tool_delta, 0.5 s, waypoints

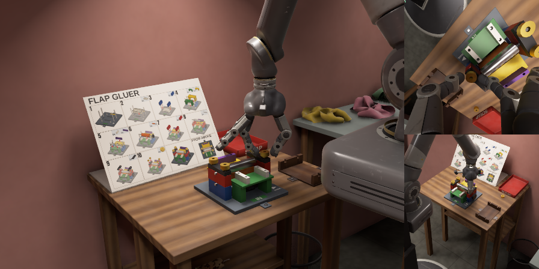R 158 423 1120, 0 100 0, -97 0 24, 29, tips 0 -28 176, 30 123 158, 0 25 178, -30 123 159. Base. Camera 547, -1 32 95, 100 4 0

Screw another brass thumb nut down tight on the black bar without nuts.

R500500500500500371501t500500500i500502498m500500500r500503498 B500500500
